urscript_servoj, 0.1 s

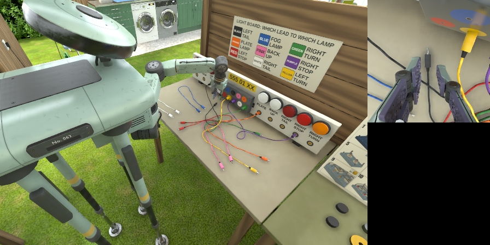R joints -58 102 84 97 -90 -92 -56, 779 109 899, 16 13 -98, 29 -95 -8, 24. Torso joints 612. Base. Camera 44 -544 1559, 43 60 -68, 81 -59 -1
servoj([-1.0123, 1.7740, 1.4713, 1.6917, -1.5775, -1.6041, -0.9787])
rq_move(204)
set_torso([0.612])
set_base([0.000, 0.000, 0.0000])

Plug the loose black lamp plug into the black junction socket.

servoj([-1.0179, 1.7670, 1.4758, 1.6994, -1.5696, -1.5992, -0.9817])
